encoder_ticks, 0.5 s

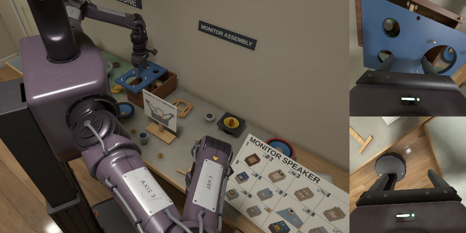R joints 110 83 -129 133 -74 -12 138, 302 -311 193, 0 0 -100, 0 -100 0, 110. L joints 99 77 -124 85 -65 4 -132, 419 509 152, 0 0 -100, -78 -63 0, 73. Torso joints 870. Base. Camera 51 -604 979, 33 62 -71, 89 -45 2
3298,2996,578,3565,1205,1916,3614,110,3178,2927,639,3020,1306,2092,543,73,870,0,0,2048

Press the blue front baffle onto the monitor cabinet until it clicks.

3298,2996,578,3564,1206,1917,3613,110,3163,2887,645,2989,1313,2109,555,61,871,0,0,2048
